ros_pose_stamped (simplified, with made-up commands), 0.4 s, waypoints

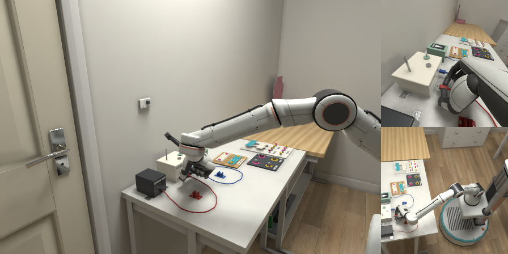R 821 146 28, 45 1 -89, 3 -100 0, 0, tips 24 50 154, 27 79 157, 9 64 89, -15 61 79, -31 60 72. Base. Camera 209 851 528, 62 -74 -28, -77 -64 -2
pose: {position: {x: 0.8208, y: 0.1458, z: 0.0281}, orientation: {x: -0.973, y: -0.014, z: -0.232, w: 0.002}}
gripper: {position: 0.0002}
thumb: {thumb_x: 0.0243, thumb_y: 0.0504, thumb_z: 0.1542}
index: {index_x: 0.0268, index_y: 0.0794, index_z: 0.1567}
middle: {middle_x: 0.0090, middle_y: 0.0644, middle_z: 0.0887}
ring: {ring_x: -0.0147, ring_y: 0.0610, ring_z: 0.0791}
little: {little_x: -0.0313, little_y: 0.0597, little_z: 0.0723}
base: {forward: 0.0000, left: 0.0000, turn_left: 0.000}

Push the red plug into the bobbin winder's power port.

pose: {position: {x: 0.8295, y: 0.1478, z: 0.0281}, orientation: {x: -0.972, y: 0.003, z: -0.235, w: 0.001}}
gripper: {position: 0.0000}
thumb: {thumb_x: 0.0256, thumb_y: 0.0559, thumb_z: 0.1522}
index: {index_x: 0.0278, index_y: 0.0725, index_z: 0.1529}
middle: {middle_x: 0.0090, middle_y: 0.0642, middle_z: 0.0892}
ring: {ring_x: -0.0141, ring_y: 0.0602, ring_z: 0.0798}
little: {little_x: -0.0302, little_y: 0.0590, little_z: 0.0727}
base: {forward: 0.0004, left: 0.0007, turn_left: 0.000}
